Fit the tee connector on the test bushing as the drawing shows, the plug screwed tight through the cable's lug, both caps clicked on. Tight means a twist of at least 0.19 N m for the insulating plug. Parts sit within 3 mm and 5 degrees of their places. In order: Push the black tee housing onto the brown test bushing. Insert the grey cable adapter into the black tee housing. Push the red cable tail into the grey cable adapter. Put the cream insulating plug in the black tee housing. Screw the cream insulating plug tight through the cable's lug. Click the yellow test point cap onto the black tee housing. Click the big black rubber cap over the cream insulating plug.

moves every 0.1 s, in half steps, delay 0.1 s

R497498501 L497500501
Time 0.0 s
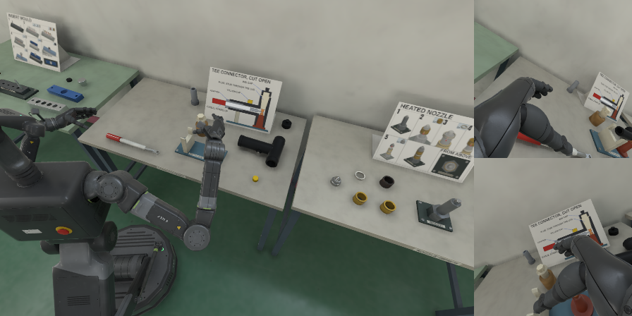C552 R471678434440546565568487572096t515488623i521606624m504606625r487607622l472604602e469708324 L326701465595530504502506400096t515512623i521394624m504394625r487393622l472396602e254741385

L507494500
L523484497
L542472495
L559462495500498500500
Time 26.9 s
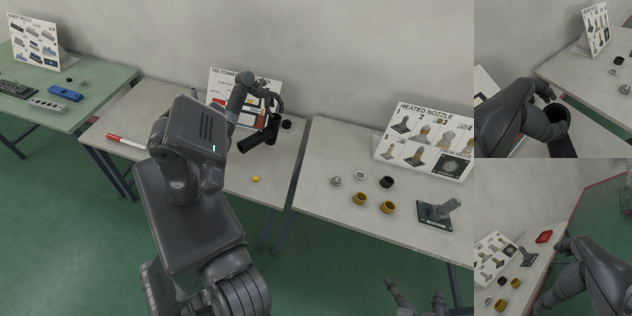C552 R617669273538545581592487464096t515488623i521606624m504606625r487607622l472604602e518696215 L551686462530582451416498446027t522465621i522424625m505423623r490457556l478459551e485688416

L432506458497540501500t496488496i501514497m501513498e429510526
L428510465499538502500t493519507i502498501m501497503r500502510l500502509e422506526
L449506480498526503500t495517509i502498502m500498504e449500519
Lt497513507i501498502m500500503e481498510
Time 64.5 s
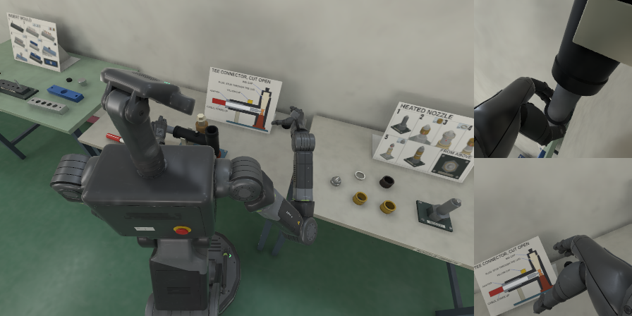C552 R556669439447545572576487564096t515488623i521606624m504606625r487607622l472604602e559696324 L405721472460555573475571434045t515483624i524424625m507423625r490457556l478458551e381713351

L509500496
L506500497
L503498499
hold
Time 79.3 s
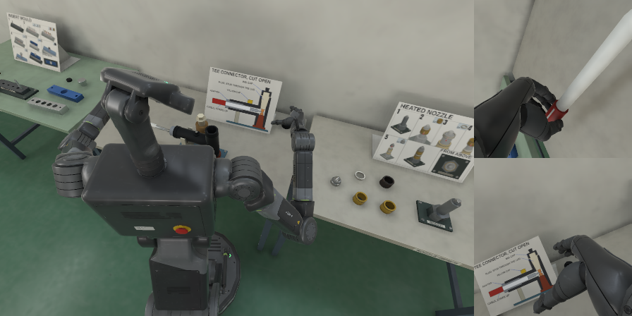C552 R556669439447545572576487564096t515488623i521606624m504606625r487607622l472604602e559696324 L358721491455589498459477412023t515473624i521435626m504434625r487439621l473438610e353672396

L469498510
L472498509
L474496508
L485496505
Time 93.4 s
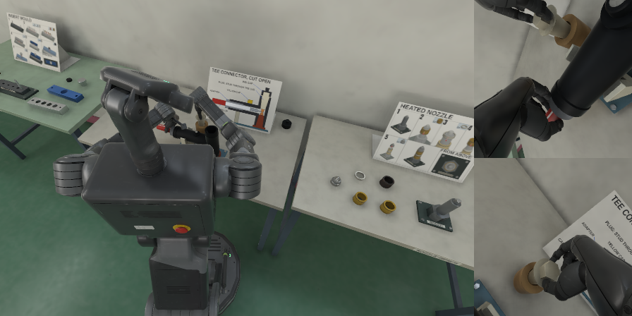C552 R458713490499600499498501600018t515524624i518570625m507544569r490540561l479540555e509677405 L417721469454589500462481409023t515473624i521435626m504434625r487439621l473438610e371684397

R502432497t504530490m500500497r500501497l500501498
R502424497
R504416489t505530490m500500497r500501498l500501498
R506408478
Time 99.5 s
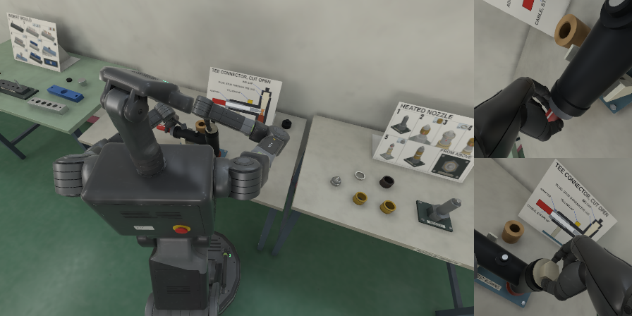C552 R476692446499600500539501592018t516524624i514569625m507545563r490543556l478541551e540667403 L417721469454589500462481409023t515473624i521435626m504434625r487439621l473438610e371684397

R504496498498582499500e458360552
R504496498498594499500e437380540
R504496498500602500500e430404529
R504496498500604500500e433426519
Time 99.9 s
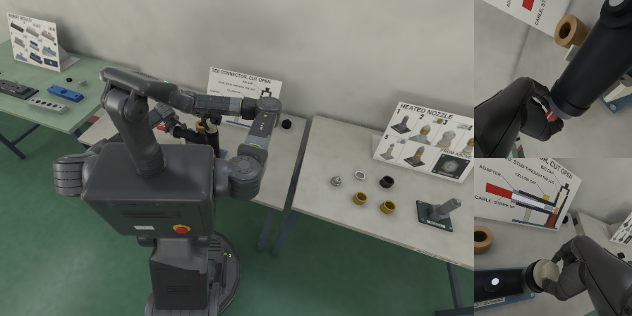C552 R477692446500600500585500553019t514523624i515569625m507545563r490543556l478541551e531640414 L417721469454589500462481409023t515473624i521435626m504434625r487439621l473438610e371684397

R504496498500582500500e452458511
R504496498499548502500
R505496496499526502500e488490500
R503496495497518501500
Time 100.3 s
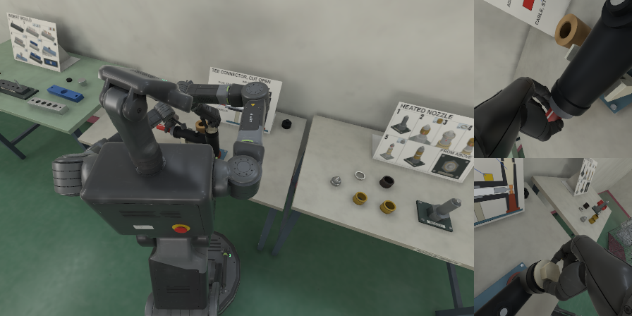C552 R477692446500600501600500499019t512523624i515568625m507545563r490543556l478541551e521630416 L417721469454589500462481409023t515473624i521435626m504434625r487439621l473438610e371684397

R502496497498516499500 Lt500474491m500508497
R502496497499516502500e496498500
R502496497499516502500t507532490i505473490
R502496497500516500500e493496500
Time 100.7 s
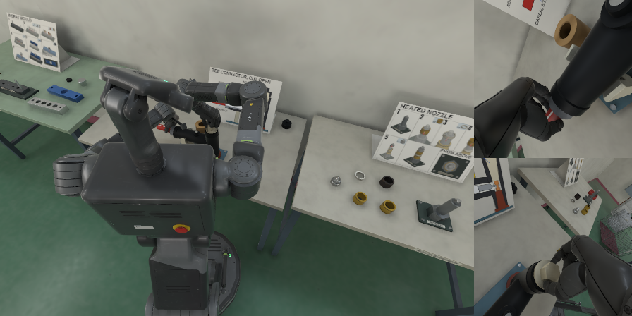C552 R477692446500600501599500486019t512522624i515568625m507545563r490543556l478541551e519629416 L417721469454589500462481409023t515473624i521435626m504434625r487439621l473438610e371684397

R497498494497512501500e484474500
R493500492497510501500t508532489e459416495
R500498496499516502500e444386486
R504496500502520501500e455420486
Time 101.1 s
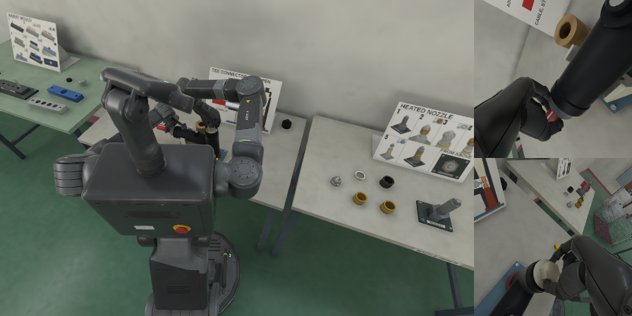C552 R477692446501600500597499476018t513523624i518569625m507545563r490543556l478541551e515621416 L417721469454589500462480409023t515473624i521435626m504434625r487439621l473438610e371684397

R503496499500522500500e468464491
R504496498499534502500e447458488
R504496498499544502500e429448479
R503496499500532500500t509531489e449470484
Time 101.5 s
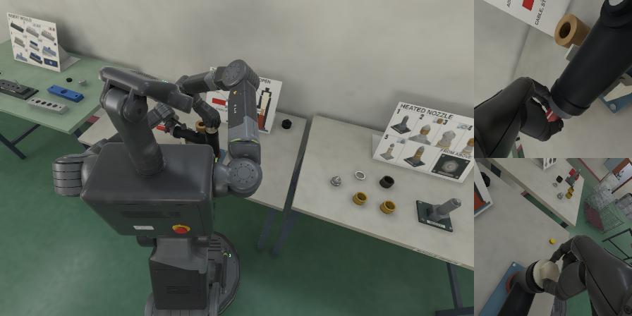C552 R477692446500600500591500458018t513523624i518568625m507545563r490543556l478541551e505607413 L417721469454589500462481409023t515473624i521435626m504434625r487439621l473438610e371684397

hold
hold
hold
R504496498500500500500
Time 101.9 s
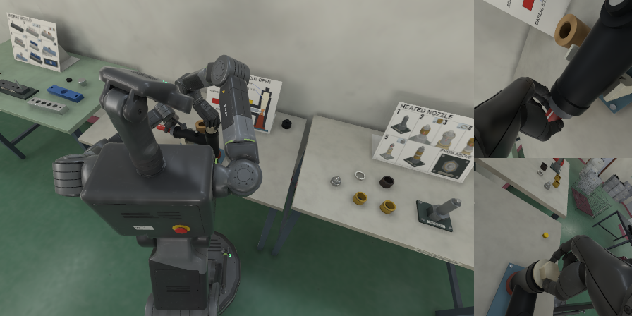C552 R477692446500600500584500446018t513523624i517569625m507545563r490543556l478541551e498603411 L417721469454589500462481409023t515473624i521435626m504434625r487439621l473438610e371684397

hold
Rt510532489
hold
R503498499t508527492i501476492
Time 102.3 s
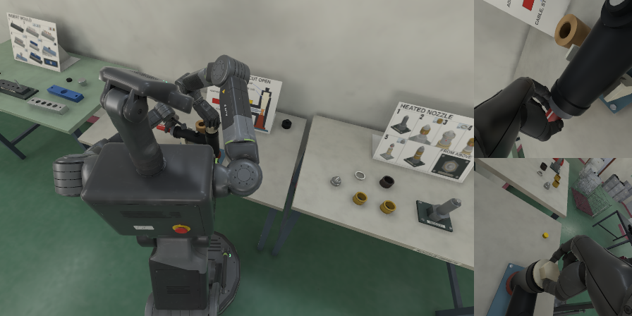C552 R477692446501600500584499445018t514523624i517569625m507545563r490543556l478541551e498603411 L417721469454589500462481409023t515473624i521435626m504434625r487439621l473438610e371684397

Rt503512498i500490498
Rt499500500i501500500
R501498498t499499500i502501500
R498498499502498501500t499499500i501501500 Lt499474491r501502500
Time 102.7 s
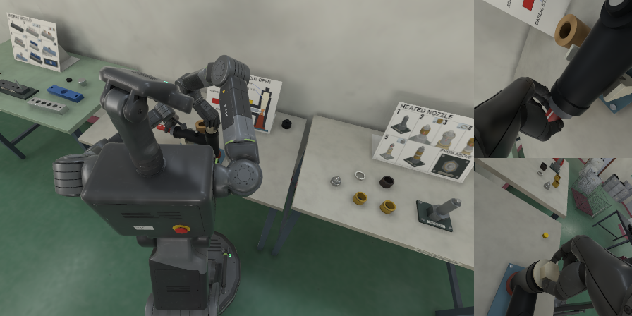C552 R477692446501600500584499445020t514522625i516570626m507545563r490543556l478541551e498603411 L417721469454589500462481409023t515473624i521435626m504434625r487439621l473438610e371684397

R499500497502480501500t500498500i501501500
R500500496500456500500t500495500i501503500m500500501r500500501e520502502
R500500496498428499500t501495500i500505500m500499505r500499502l500499504e544510507
R502500497498404499500t501497500i498505500m500498507r500498506l500499503e570520511
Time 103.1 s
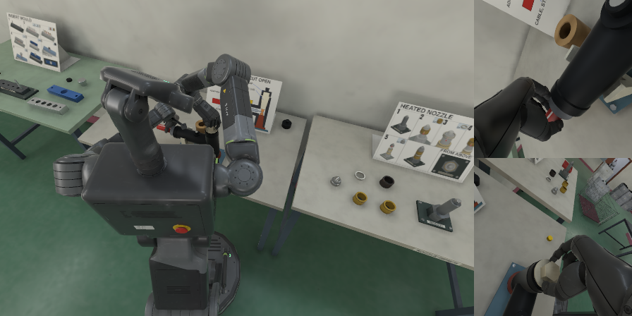C552 R477692446501600501591500459024t514519625i517573626m507545563r490543556l478541551e500603411 L417721469454589500462481409023t515473624i521435626m504434625r488439621l473438610e371684397

R502498497500390500500t501500500i498501500m500498508r500499504l501498506e586530511
R501500498500388500500m500500506r500497504l501499504e595538507
R503498499502390501500i499499500r500498503l500500503e593534499
R502496501502390501500m500501502r500499503l500500502
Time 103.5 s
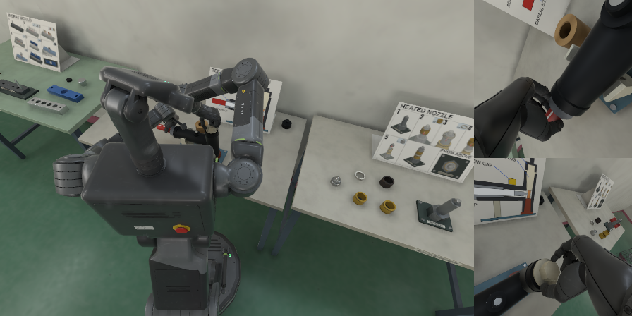C552 R477693446501600500595500533027t514517625i516576626m507543572r490541561l478539557e517608413 L417721469454589500462481409023t515473624i521435626m504434625r488439621l473438610e371684397

R501496498502388501500
R499498497503388499500r500500502
R501498498500388500500r500501502l501500501e589492462
R501498498500388500500
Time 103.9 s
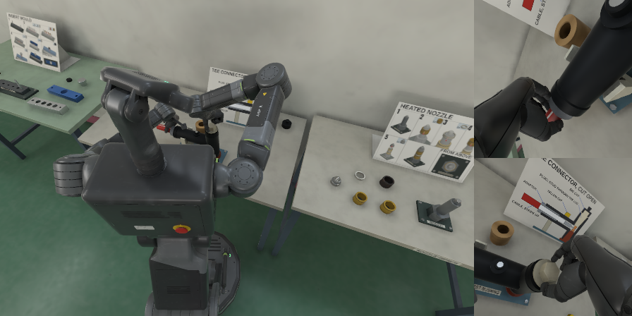C552 R476692446500600500541499591027t515517625i515576626m507544574r490539565l478539559e535609408 L417721469454589500462481409023t515473624i521435626m504434625r488439621l473438610e371684397

R503498499500392500500e583494453
R504500498500400500500
R501498498499414502500e536488470
R500498500499436502500
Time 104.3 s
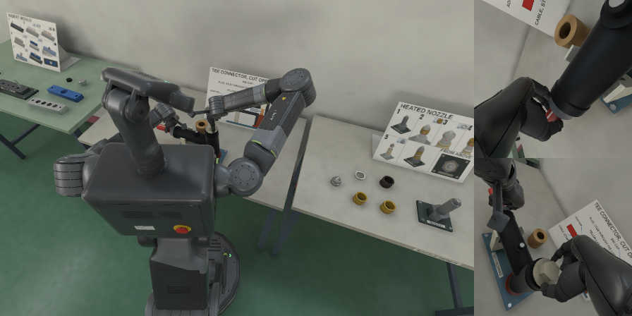C552 R477692446501600500464500593027t515517625i515576626m507544574r490540566l479539560e551607399 L417721469454589500463481409023t514473624i521435626m504434625r488439621l473438610e371684397

R500496500501450503500e497474489
R500496500502456501500
R500496500500458500500e498496499
R502498501500456500500e522536501
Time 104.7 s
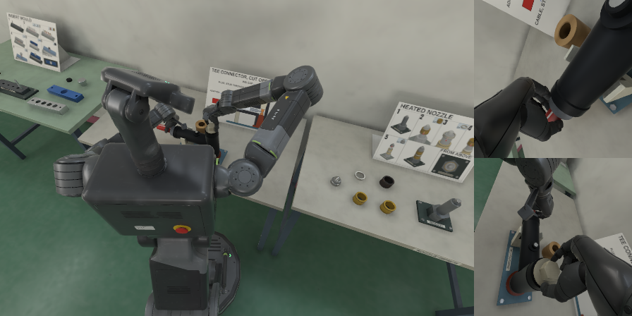C552 R477692446500600501429500571027t515517625i515576626m507544574r490540566l479539560e552602397 L417721469454589500462481409023t514473624i521435626m504434625r488439621l473438610e371684397

R500500500500454500500e538572502
R501500498500452500500
R502498497500448500500
R502496497500446500500
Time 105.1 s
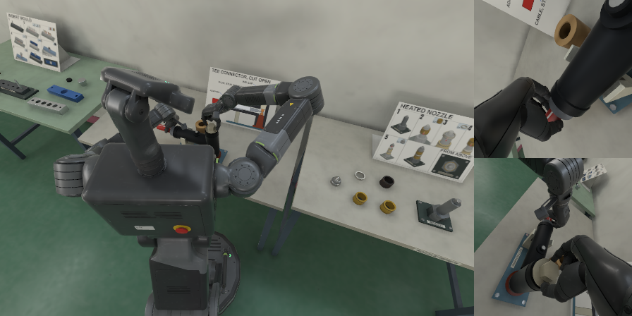C552 R477693446501600500410501544027t515517625i515576626m507544574r490540566l479539560e558614397 L417721469454589500463481409023t514473624i521435626m504434625r488439621l473438610e371684397

R499498497500434500500
R498498496500418500500
R498498496500404500500e451544541 Lt501474491m500507497r500503499
R499498497500394500500
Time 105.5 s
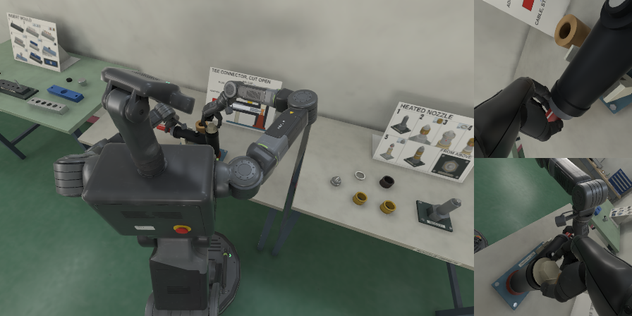C552 R477692446501600500400501497027t515517625i515576626m507544574r490540566l479539560e557627400 L417721469454589500462481409023t514473624i521435626m504434625r488439621l473438610e371684397

R498498499500388500500e412518553
R498500499501388498500
R499498497501388498500
R499500497501386498500e396502536
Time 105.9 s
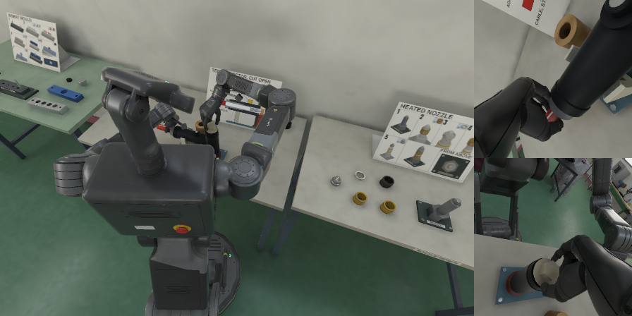C552 R477692446499600500432500427027t515517625i515576626m507544574r490540566l479539560e541632410 L417721469454589500462481409023t515473624i521435626m503434625r487439621l473438610e371684397

R499498497502398497500
R501498498502418497500
R503498499502446497500
R503498499502474497500
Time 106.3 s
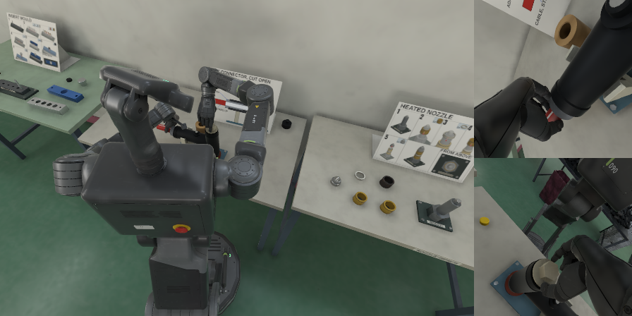C552 R476692446499600500498500400027t515517625i515576626m507544574r490540566l479539560e524632416 L417721469454589500462481409023t515473624i521435626m503434625r487439621l473438610e371684397

hold
hold
hold
Rt500505500i500494500
hold
